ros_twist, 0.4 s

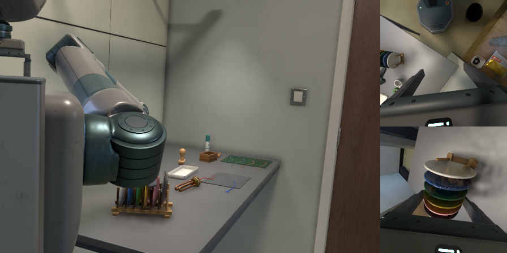R 532 -392 79, -52 -14 -84, 84 -23 -49, 119. L 580 47 334, 0 0 -100, 0 100 0, 128. Camera -556 -123 427, 94 -33 -13, -32 -94 6

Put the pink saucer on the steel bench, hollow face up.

right_twist: {linear: {x: 0.013, y: -0.007, z: 0.042}, angular: {x: 0.00, y: 0.00, z: 0.00}}
right_gripper: {position: 0.111}
left_twist: {linear: {x: 0.000, y: 0.000, z: 0.000}, angular: {x: 0.00, y: 0.00, z: 0.00}}
left_gripper: {position: 0.128}
